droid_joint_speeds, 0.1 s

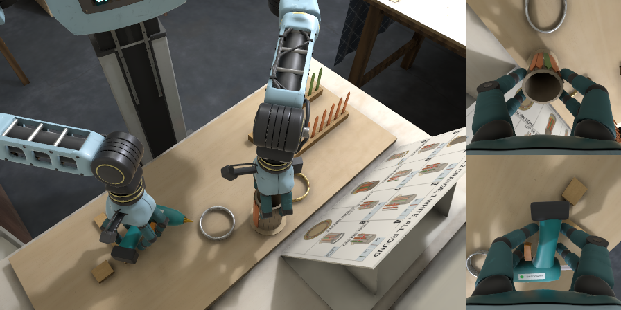R joints 73 34 -87 88 -114 85 6, 532 -167 70, 13 -13 -98, -64 -77 2, 29, tips 19 -15 131, 19 31 131, -19 27 131, -19 -34 131. L joints 87 12 -98 51 93 -81 21, 597 96 116, 0 0 -100, -95 31 0, 49, tips 19 32 131, 19 -32 131, -19 -31 131, -19 29 131. Torso joints 753. Base. Camera 893 -107 777, -52 23 -82, 43 90 -3

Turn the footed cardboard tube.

[0.02, 0.01, 0.01, 0.02, 0.01, 0.02, 0.00, 0.88, 0.000, 0.000, 0.000, 0.000, 0.000, 0.000, 0.000, 0.000, 0.000, 0.000, 0.000, 0.000, 0.17, 0.01, -0.32, 0.05, 0.31, 0.12, 1.80, 0.70, 0.000, 0.000, 0.000, 0.000, 0.000, 0.000, 0.000, 0.000, 0.000, 0.000, 0.000, 0.000, -0.012, 0.000, 0.000, 0.00]
